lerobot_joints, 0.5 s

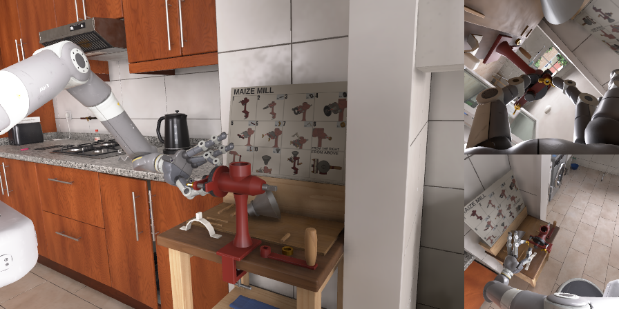R joints -38 61 -14 82 -94 108 66, 653 29 159, 14 -98 -14, 65 -1 76, 43, tips 0 -34 176, 30 125 157, 0 32 178, -30 125 157. Torso joints 795. Base. Camera 10 -628 389, 73 66 -18, 66 -75 -4
{"j1.pos": -37.7, "j2.pos": 61.0, "j3.pos": -13.9, "j4.pos": 81.6, "j5.pos": -94.4, "j6.pos": 108.0, "j7.pos": 66.0, "grip.pos": 28, "thumb_x.pos": 0.0, "thumb_y.pos": -34.4, "thumb_z.pos": 175.8, "index_x.pos": 30.3, "index_y.pos": 124.5, "index_z.pos": 156.7, "middle_x.pos": 0.0, "middle_y.pos": 31.8, "middle_z.pos": 178.5, "ring_x.pos": -30.3, "ring_y.pos": 124.8, "ring_z.pos": 156.9, "t1.pos": 795.4, "forward.pos": 0.0, "left.pos": 0.0, "turn_left.pos": 0.0}

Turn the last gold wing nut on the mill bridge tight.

{"j1.pos": -37.9, "j2.pos": 58.6, "j3.pos": -11.3, "j4.pos": 89.4, "j5.pos": -94.9, "j6.pos": 107.5, "j7.pos": 72.4, "grip.pos": 31, "thumb_x.pos": 0.0, "thumb_y.pos": -34.6, "thumb_z.pos": 175.8, "index_x.pos": 30.3, "index_y.pos": 124.6, "index_z.pos": 156.6, "middle_x.pos": 0.0, "middle_y.pos": 35.3, "middle_z.pos": 178.2, "ring_x.pos": -30.3, "ring_y.pos": 124.5, "ring_z.pos": 157.1, "t1.pos": 796.6, "forward.pos": 0.0, "left.pos": 0.0, "turn_left.pos": 0.0}
